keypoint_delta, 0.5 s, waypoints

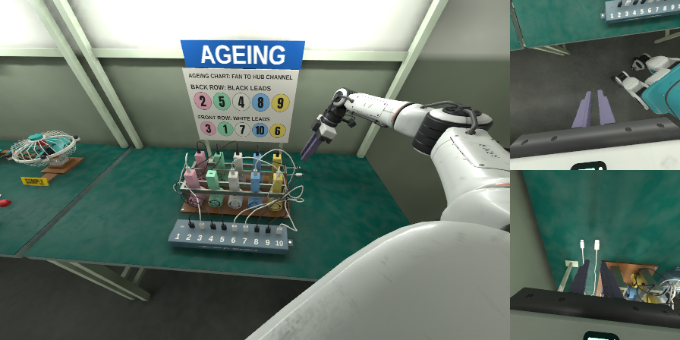R 215 449 589, -34 94 3, -12 -1 -99, 28. L -384 224 -13, 0 100 0, 100 0 -4, 14. Base. Head -31 42. Camera 564, 0 67 74, 100 0 0

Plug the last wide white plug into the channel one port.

R488603501493500491505501491 L500500500 E500500
